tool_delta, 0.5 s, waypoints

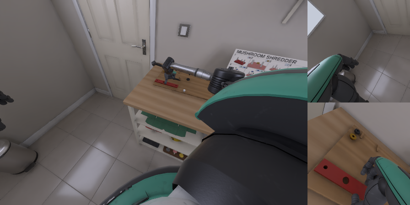R 118 492 685, -1 100 -1, 40 1 91, 30, tips 15 16 109, 16 77 108, 6 43 70, -10 41 62, -22 40 56. L -435 248 182, 0 100 0, 60 0 -80, 96, tips 15 12 123, 21 -106 124, 4 -106 125, -13 -107 122, -28 -104 102. Base. Head -37 46. Camera 527, 2 74 68, 100 -2 0

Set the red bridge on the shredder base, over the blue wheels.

R502501533500499500501t501500498i500500500m500500504r500499504l501499503 L500500500 B500500500 E500499
